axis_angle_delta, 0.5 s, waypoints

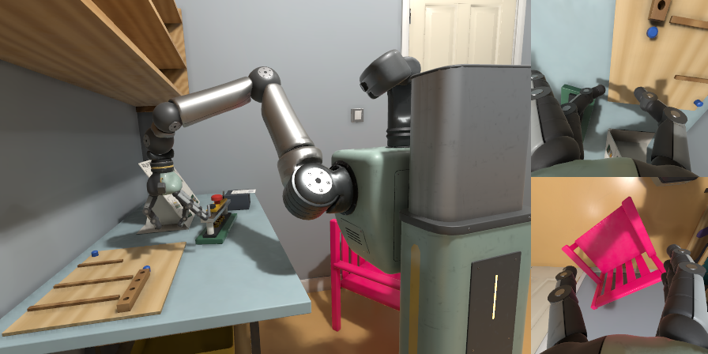R 485 -430 134, 0 0 -100, 0 100 0, 126, tips 0 -75 145, 23 74 147, 0 74 147, -23 74 147. L 290 573 109, 1 -1 -100, 7 100 -1, 42, tips 0 31 145, 23 -101 130, 0 -29 147, -23 -101 131. Base. Camera -491 492 338, 95 -26 -15, -27 -96 -6

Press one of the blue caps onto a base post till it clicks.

right position: 0.0 0.0 0.0; rotation: -0.58 -0.81 -0.12 0.1
left position: -6.3 5.1 -4.6; rotation: 0.03 0.03 -1.00 12.9; gripper: 4.3; thumb: 0.0 -0.1 0.0; index: 0.0 -0.1 -0.1; middle: 0.0 0.0 0.0; ring: 0.0 -0.2 -0.2
base: 0.0 0.0 0.0
